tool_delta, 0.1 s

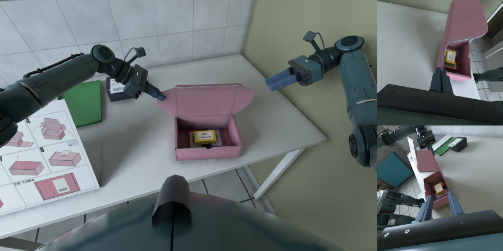R 269 341 472, -86 51 -5, 8 23 97, 36. L -95 394 474, 74 67 1, 6 -4 -100, 2. Base. Head -4 49. Camera 1397, 0 76 65, 100 0 0

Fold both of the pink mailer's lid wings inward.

R503512514499476470500 L500500500500500500499 B500500500 E500499
